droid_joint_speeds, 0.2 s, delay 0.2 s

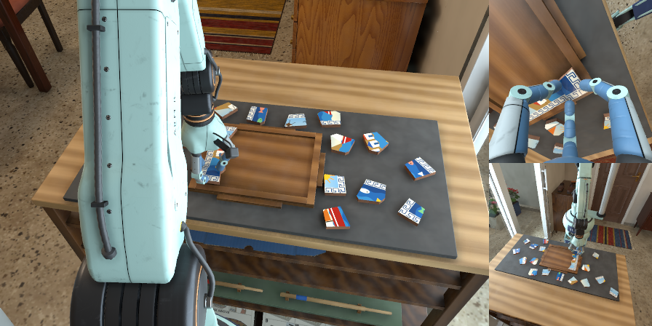R joints -15 24 125 -4 24 -102, 364 103 52, 0 1 -100, -50 87 0, 35, tips 0 -25 145, 22 12 146, -23 12 146. Torso joints 280. Base. Camera -160 -170 718, 63 22 -75, 28 -96 -5

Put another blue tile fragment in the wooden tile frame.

[0.01, 0.03, 0.00, 0.00, -0.03, 0.00, 0.86, 0.000, 0.000, 0.000, 0.000, 0.000, 0.000, -0.005, 0.005, 0.000, 0.000, 0.000, 0.000, 0.00]
